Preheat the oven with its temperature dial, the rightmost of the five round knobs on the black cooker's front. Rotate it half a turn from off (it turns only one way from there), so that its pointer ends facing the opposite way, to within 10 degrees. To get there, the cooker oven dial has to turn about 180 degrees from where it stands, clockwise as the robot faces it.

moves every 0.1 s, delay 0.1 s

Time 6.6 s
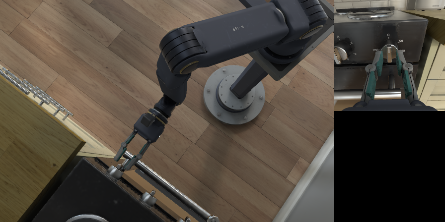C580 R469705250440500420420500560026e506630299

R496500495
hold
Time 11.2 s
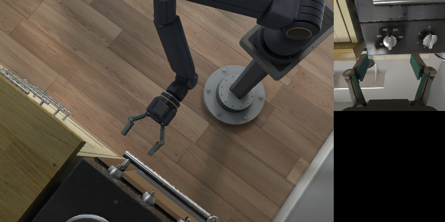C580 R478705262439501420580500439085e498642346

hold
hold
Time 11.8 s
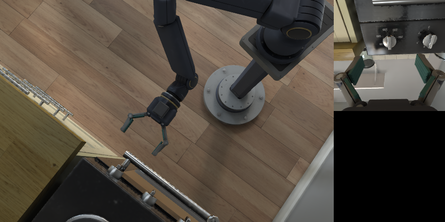C580 R478705262440500420580500440096e498642346

hold
hold
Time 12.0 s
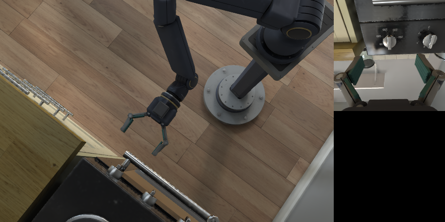C580 R478705262440500420580500440096e498642346

hold
hold
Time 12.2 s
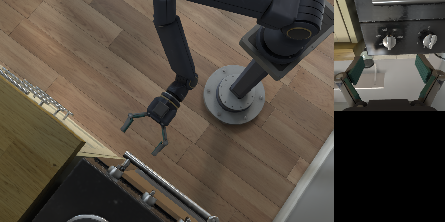C580 R478705262440500420580500440096e498642346

done
